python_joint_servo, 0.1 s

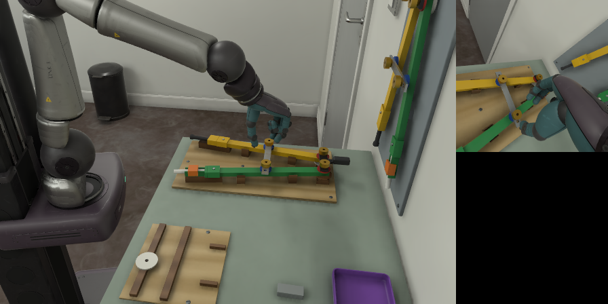R joints -9 6 -23 105 33 43 -55, 509 -21 125, -1 -1 -100, 93 38 -1, 40, tips 15 18 124, 24 73 125, 6 73 125, -10 40 66, -21 39 60. Torso joints 492. Base. Camera 334 -785 593, 9 83 -54, 99 -12 -1
arm.servo_j([-0.159, 0.096, -0.400, 1.839, 0.582, 0.757, -0.955])
arm.gripper.move(0.040)
arm.move_thumb(0.015, 0.018, 0.124)
arm.move_index(0.024, 0.073, 0.125)
arm.move_middle(0.006, 0.073, 0.125)
arm.move_ring(-0.010, 0.040, 0.066)
arm.move_little(-0.021, 0.039, 0.060)
torso.move(0.492)
base.move(0.000, 0.000, 0.000)

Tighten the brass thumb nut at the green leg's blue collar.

arm.servo_j([-0.038, 0.205, -0.371, 1.736, 0.771, 1.025, -1.445])
arm.gripper.move(0.027)
arm.move_thumb(0.016, 0.024, 0.123)
arm.move_index(0.023, 0.070, 0.125)
arm.move_middle(0.006, 0.070, 0.124)
arm.move_little(-0.021, 0.039, 0.059)
